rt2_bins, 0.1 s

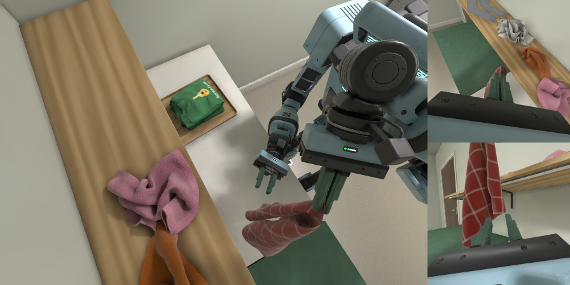R 464 66 262, 71 62 33, 59 -79 19, 30. L 495 154 651, 43 60 -68, 77 -63 -7, 2. Base. Camera 670 116 1044, -15 -31 -94, -91 42 0

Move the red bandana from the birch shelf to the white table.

0 129 130 129 128 128 128 186 128 128 128 128 128 128 255 128 128 128
